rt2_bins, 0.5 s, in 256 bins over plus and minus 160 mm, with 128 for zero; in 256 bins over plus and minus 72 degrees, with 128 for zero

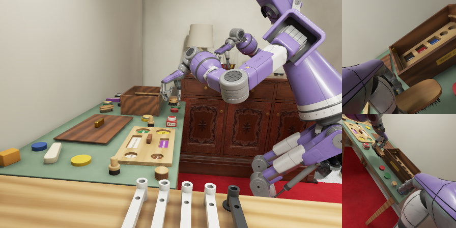R 418 -198 990, 0 0 -100, 70 71 0, 96, tips 15 -12 123, 24 106 124, 6 106 125, -10 40 66. L 542 264 857, 0 0 -100, -92 -40 0, 37, tips 14 -4 125, 21 -56 125, 4 -56 124, -10 -41 66. Base. Camera 109 1218 1072, 39 -88 -27, -91 -41 4

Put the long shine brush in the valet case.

0 128 127 128 128 128 128 0 128 128 128 128 128 128 128 128 128 128 128 128 198 113 162 128 128 126 197 128 128 128 128 128 128 128 128 128 128 128 128 128 128 128
